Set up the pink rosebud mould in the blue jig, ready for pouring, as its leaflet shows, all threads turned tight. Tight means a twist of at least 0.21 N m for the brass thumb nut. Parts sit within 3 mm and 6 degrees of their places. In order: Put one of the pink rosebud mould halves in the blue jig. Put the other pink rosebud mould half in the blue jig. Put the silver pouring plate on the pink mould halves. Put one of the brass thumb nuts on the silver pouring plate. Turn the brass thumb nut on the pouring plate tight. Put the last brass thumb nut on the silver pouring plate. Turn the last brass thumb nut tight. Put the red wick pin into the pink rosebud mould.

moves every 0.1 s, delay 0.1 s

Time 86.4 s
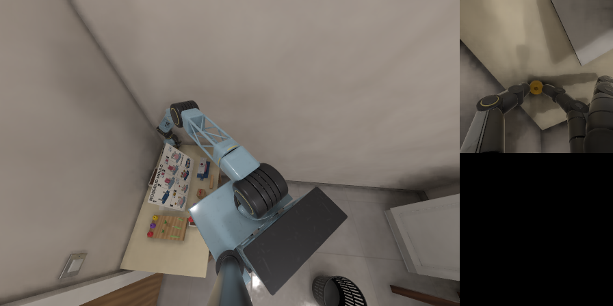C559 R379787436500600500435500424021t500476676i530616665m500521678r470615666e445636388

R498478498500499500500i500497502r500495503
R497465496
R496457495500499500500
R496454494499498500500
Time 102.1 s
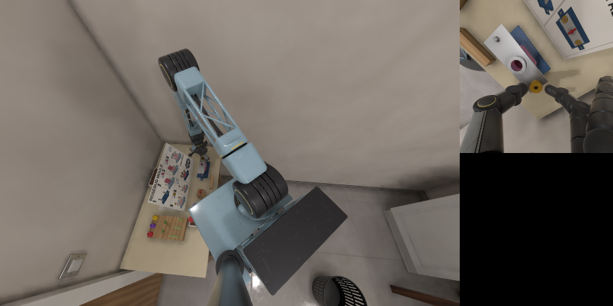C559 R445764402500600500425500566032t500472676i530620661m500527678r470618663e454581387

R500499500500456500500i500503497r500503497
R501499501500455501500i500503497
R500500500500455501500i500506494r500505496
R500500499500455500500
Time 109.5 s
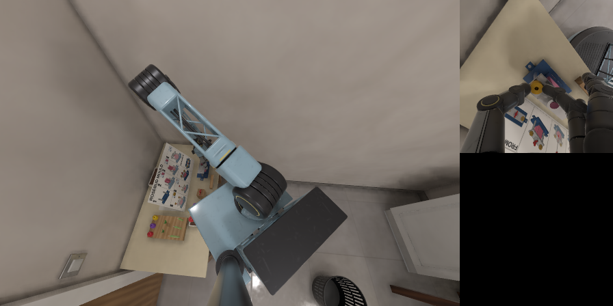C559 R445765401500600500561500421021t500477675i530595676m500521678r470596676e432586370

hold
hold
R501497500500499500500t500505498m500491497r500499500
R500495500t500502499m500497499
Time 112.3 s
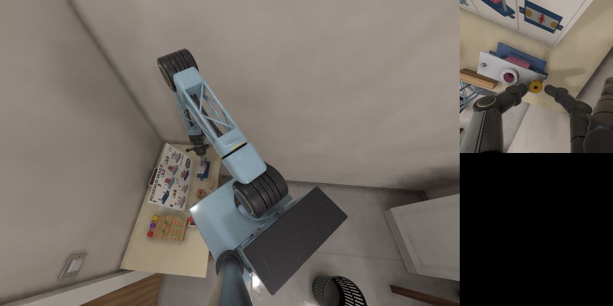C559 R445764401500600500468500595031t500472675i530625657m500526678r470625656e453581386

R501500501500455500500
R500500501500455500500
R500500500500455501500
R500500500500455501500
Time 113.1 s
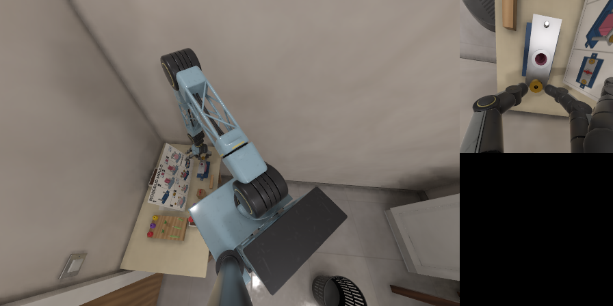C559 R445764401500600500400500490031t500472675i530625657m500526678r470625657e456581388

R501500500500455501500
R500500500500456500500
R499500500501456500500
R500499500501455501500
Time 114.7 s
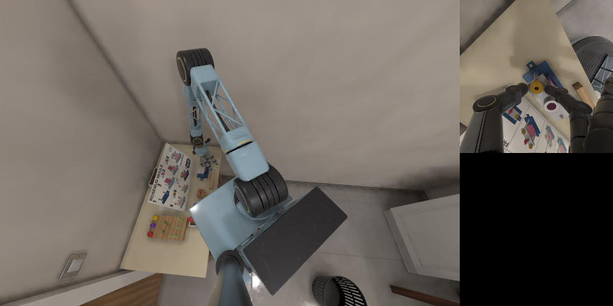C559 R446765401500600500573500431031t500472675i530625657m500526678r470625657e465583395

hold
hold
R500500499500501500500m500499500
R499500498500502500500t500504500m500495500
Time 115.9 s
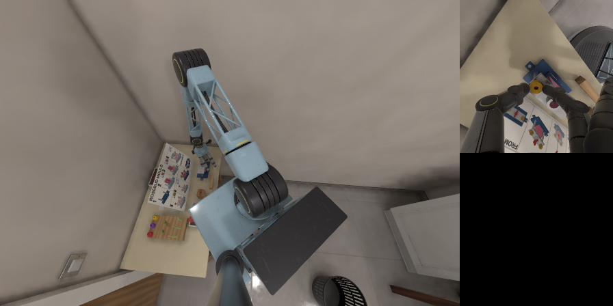C559 R445765401500600500558500419022t500476675i530624658m500521678r470623658e463582394

R500499501500542499500t500506498i500492507r500492506
R500499500500543500500i500492506r500492506
R500500500500543500500i500492505r500492506
R500500500500543499500i500492505r500492505
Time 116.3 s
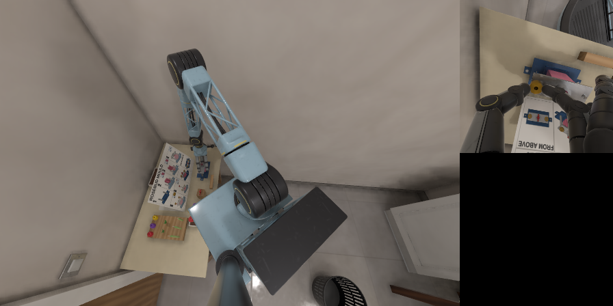C559 R445765401500600500504500400021t500476675i530614666m500521677r470613666e459582391

R500500500500542499500i500493504r500493504
R500500500500542500500i500492504r500496502
R501500500499542500500i500493504r500495503
R501499500499542500500i500493503r500494503
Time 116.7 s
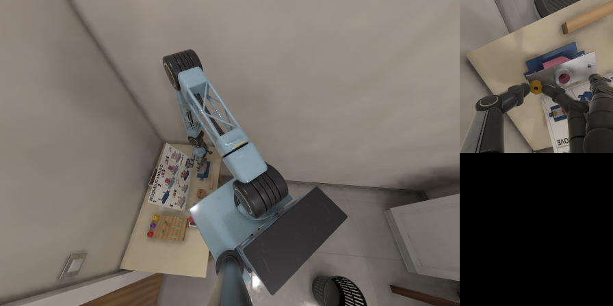C559 R445765401500600500444500417021t500476675i530604672m500520677r470605671e456582389

R501500500500543500500i500494503
R500500499500543499500
R500500499500542499500i500497501r500496501
R501500500500542500500
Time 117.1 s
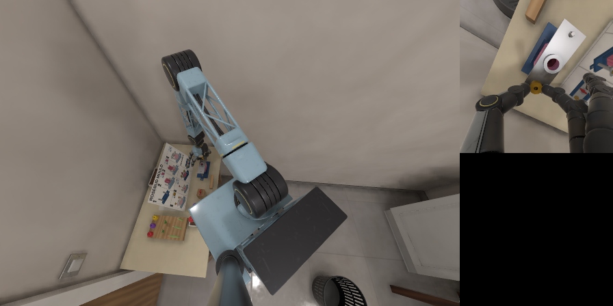C559 R445765401500600500406500467021t500476675i530597676m500520677r470599675e455582389

R501499499500542500500t500507498r500496502
R500499499499542500500
R500500499499542500500
R500500499500542500500
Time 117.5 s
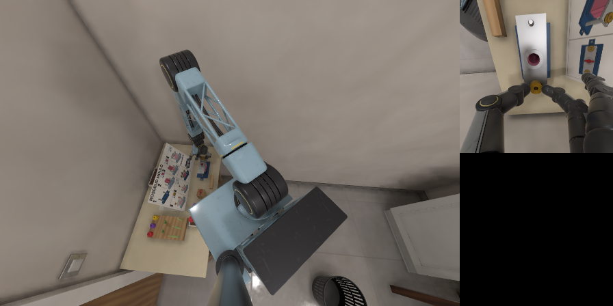C559 R446765401500600500404500529020t500477675i530595676m500520677r470595676e454582388

R500500499500543500500
R500500499500543500500
R500500499500542500500
R500500499500542500500
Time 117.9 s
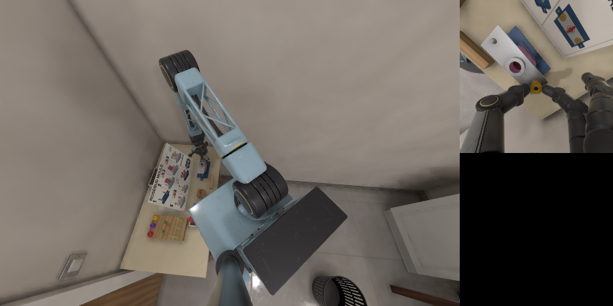C559 R446765401500600500440500580020t500477675i530595676m500520677r470594677e454582388

R499500499500542499500
R499500499500542499500
R499500499500542500500
R499499499500542500500
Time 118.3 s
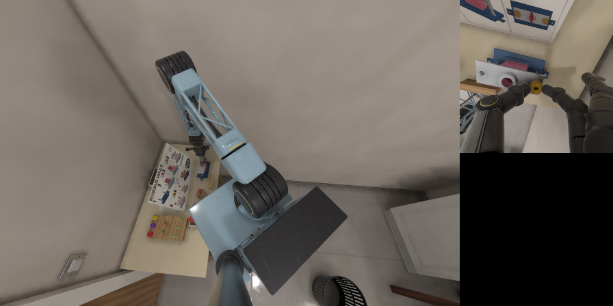C559 R446765401500600500498500600020t500477675i530595676m500521677r470594677e451582386

R500499499500542500500
R499500499500543500500
R499500499500543500500
R499500500500542500500
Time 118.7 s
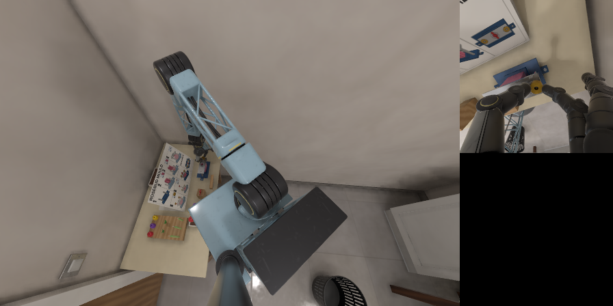C559 R446765401500600500558500582020t500477675i530595676m500521678r470594677e450582385

R499500500500542500500e486501489
R499500500500542500500e482502486
R499500500500542499500e480504484
R499500500500542499500e481503484
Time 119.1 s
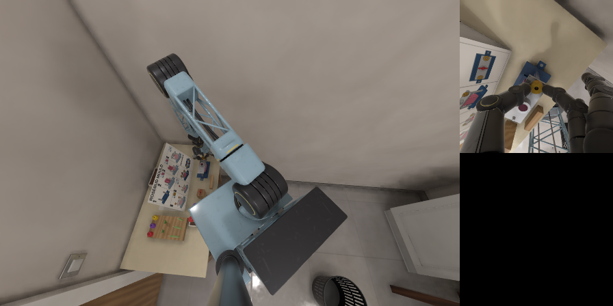C559 R446765401500600500595501532020t500478675i530595676m500521678r470594677e444583381

R500500500500543499500
R500500500500543500500
R500500500500542500500
R500500500500541499500e484505485
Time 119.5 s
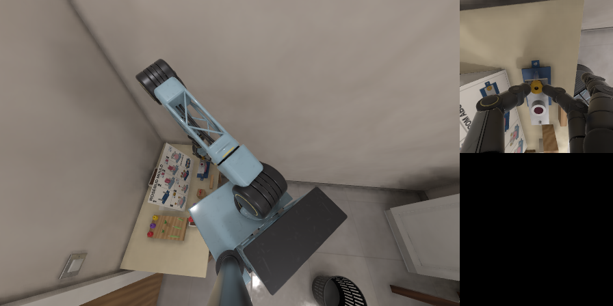C559 R445765401500600500595500470020t500478675i530595676m500521678r470594677e437584375

R500500500500534499500
R500500500500524499500
R500500500500513500500
hold
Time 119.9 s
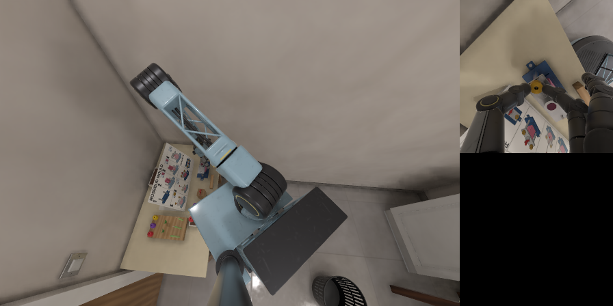C559 R446765401500600500569500428020t500478675i530595676m500521678r470594677e433586371

hold
Rt500504499m500491497
R500500500500499500500t500501499m500497499
R500500500500498500500t500499500m500501500
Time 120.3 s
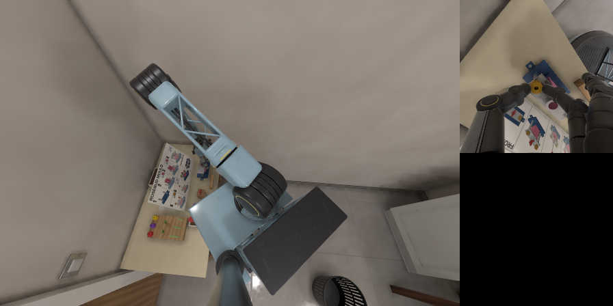C559 R445765401500600500566500425020t500477675i530595676m500521678r470594677e433586371

R500500500500498500500
R500500500500497500500t500499500m500501500
R500500500500494500500t500499500m500501500e497501497
R500500500500488500500t500497500m500502500
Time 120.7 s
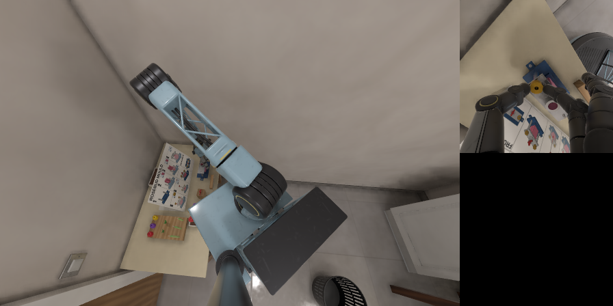C559 R445765401500600500569500427023t500476675i530595676m500523678r470594677e433585371

R500500499500483500500t500497500m500502500
R501499500500478500500
R501500500500475500500i500514493m500502500r500515492
R500500500500473500500t500498501i500517491r500522487
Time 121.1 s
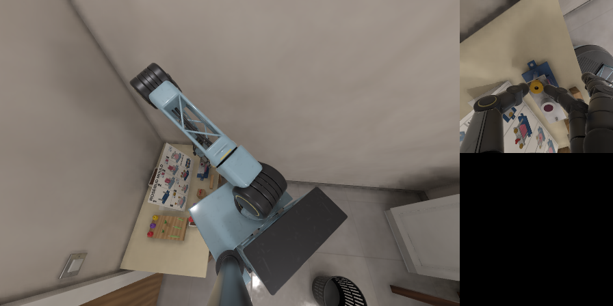C559 R445765401500600500584500445028t500474675i530595676m500525678r470594677e434585371

R500500500500474500500i500521488r500523486
R501500500500479501500i500517488r500516489
R500500500500484501500i500513490r500510492
R501500500500491500500r500505495
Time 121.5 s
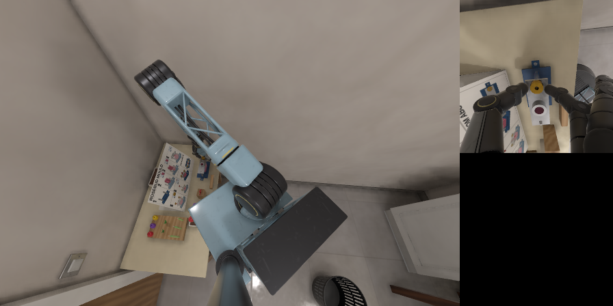C559 R445765401500600500598500479031t500472676i530617663m500526678r470619662e438584375

R500500499500495500500r500503497
R500500499i500505496r500505496
Rr500503497
Ri500502498r500504496
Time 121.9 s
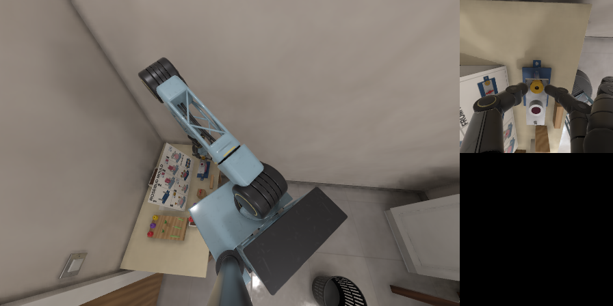C559 R446765401500600500599500489031t500472676i530622659m500526678r470621661e440584377

hold
Rt500502500m500498500
R500499501500501500500t500505500m500495500
Rt500505500
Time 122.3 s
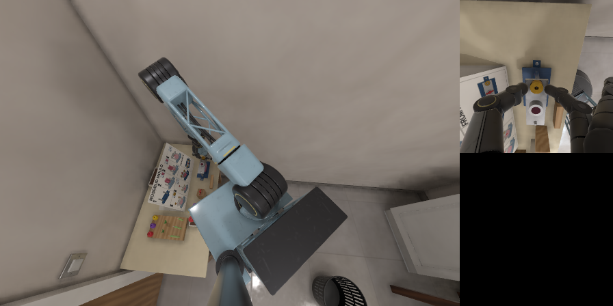C559 R445765401500600500599500489031t500472676i530624657m500526678r470624657e439583376

R500499500500502500500t500505500m500495500
Rt500505500m500499500
R500500500500504500500t500501500
R500500500500506499500t500503499i500499501m500494498r500499502e491503492
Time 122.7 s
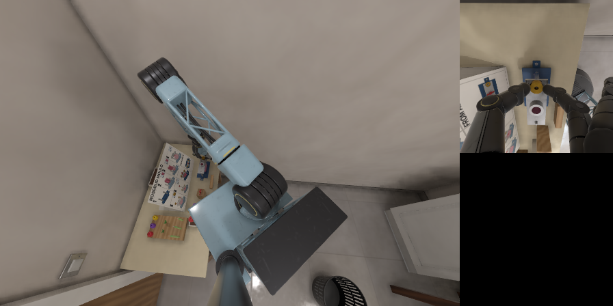C559 R445765401500600500599500486023t500476676i530624657m500523678r470625657e439583376

R500500500500511499500t500505498i500494505m500489497r500494505e490502491
R500500499500518500500t500508497i500493506m500487496r500493506e491503492
R500500500500528500500i500492506r500490508
R500500500500534500500t500508497i500492506m500488496r500493505
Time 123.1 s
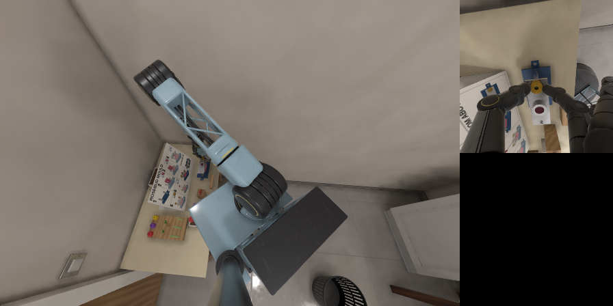C559 R446765401500600500595500470021t500477676i530620661m500521678r470618663e436584373

R499500500500530500500i500492506r500495503
R499500500500522500500i500492505m500488496r500498501
R500500500500512499500i500492505r500501499
Ri500492505
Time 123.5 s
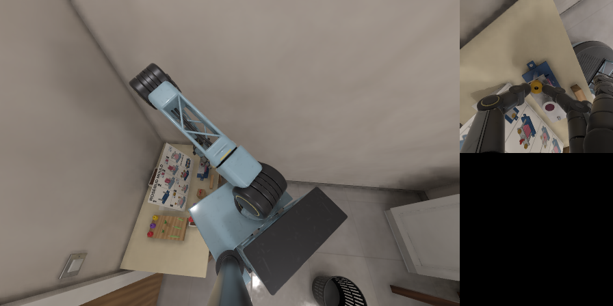C559 R445765401500600500575500434020t500478676i530611668m500521678r470605672e432585370

Ri500492505
Ri500492505r500505497
Rt500506498i500496502m500491497r500504497
Rt500502499i500502499m500497499r500501499
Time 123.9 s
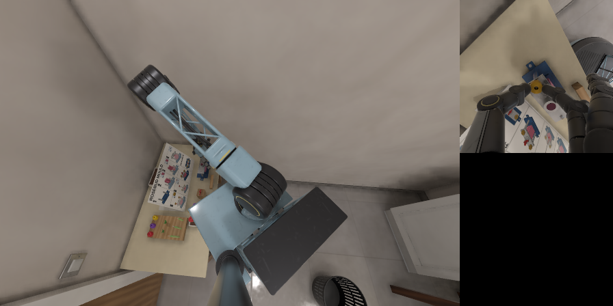C559 R445765401500600500573499431020t500478676i530601674m500521678r470603673e431586369

Rt500499500i500505497m500501500r500498501
R500501500r500499501
Rt500499500m500501500
Rt500499500r500499501
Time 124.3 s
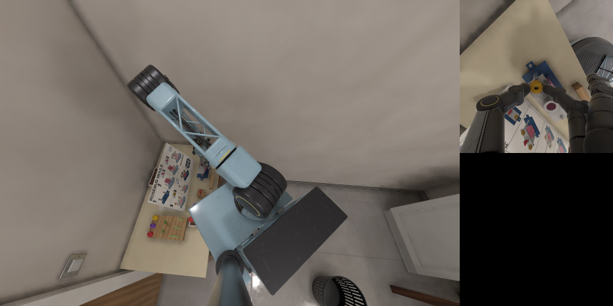C559 R445765401500600500573499431023t500476676i530604672m500523678r470604672e431586369

Rt500497500i500503498m500503500r500501499
R500500500t500495500m500504500
hold
Ri500507495m500502500r500509494
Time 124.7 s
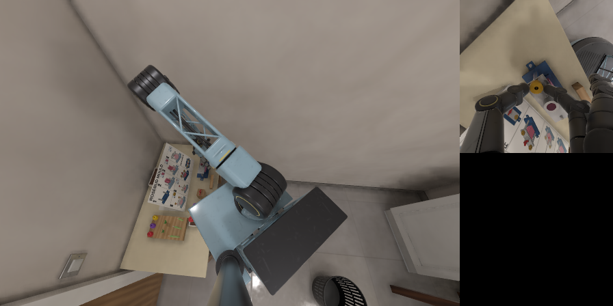C559 R445765401500600500573499431028t500474676i530606671m500525678r470604672e431586369

Rt500499500i500512492r500513491
Ri500513490r500513490
Ri500511492r500510492
R500500500500499500500i500507494
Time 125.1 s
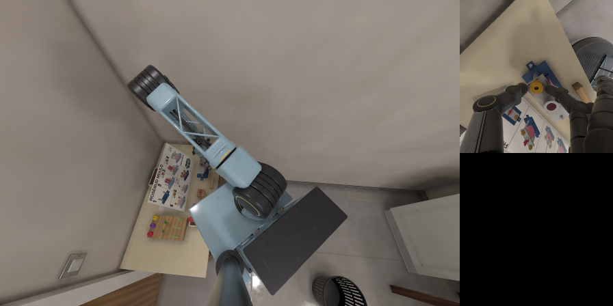C559 R445765401501600500573499431032t500471676i530617663m500527678r470617664e431586369

Rr500509492
R500500500500498501500i500501499r500505496
Ri500504496r500505496
R501500500500499500500i500505496r500504496
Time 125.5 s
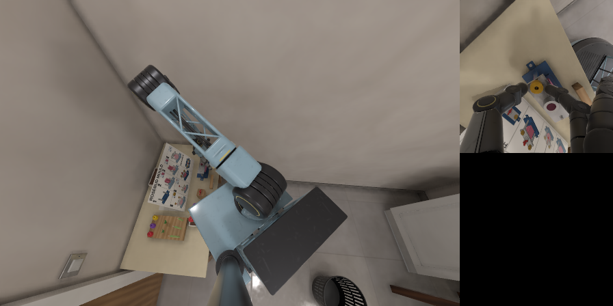C559 R445765401500600500574500433032t500471676i530621660m500527678r470621660e432586370

Rr500502498
Rr500503497
Ri500501499
hold
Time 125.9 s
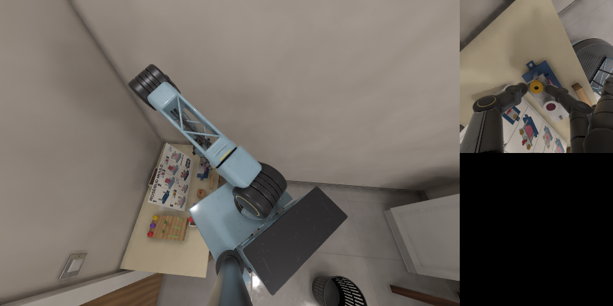C559 R445765401500600500574500433032t500471676i530625657m500527678r470622660e432586370

hold
hold
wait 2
R500501500
hold
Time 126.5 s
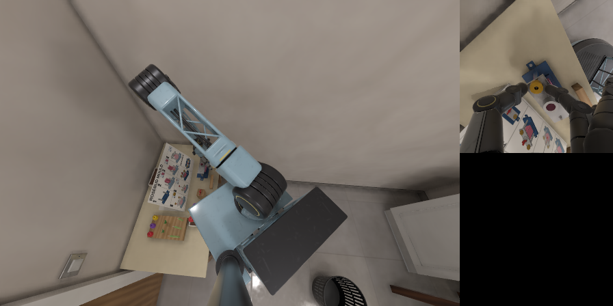C559 R445765401500600500574500433032t500471676i530625656m500527678r470622659e432586370

R500501500
R500501500
hold
R500501500
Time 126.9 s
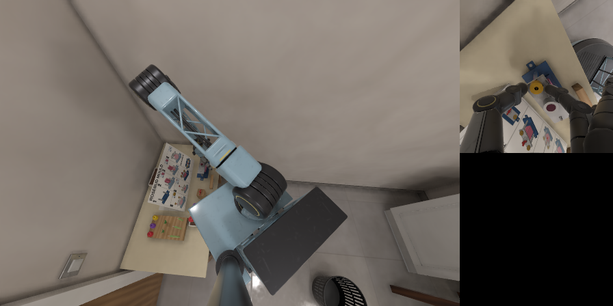C559 R445766401500600500574500433032t500471676i530625656m500527678r470622659e432586370

R500502500
R500500500
hold
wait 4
R501499501501496500500m500499500
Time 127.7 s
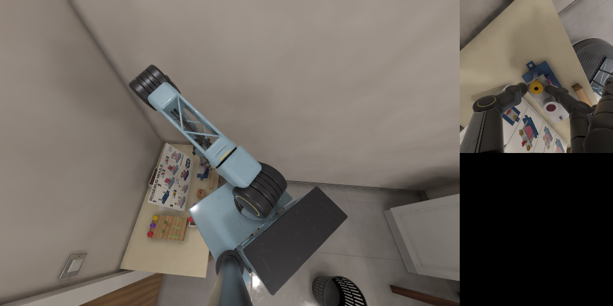C559 R445766401500600500574500433032t500471676i530625656m500527678r470622659e432586370

R501499501501491500500
R501499501500486500500
R500499500500482500500
R500500500500476501500
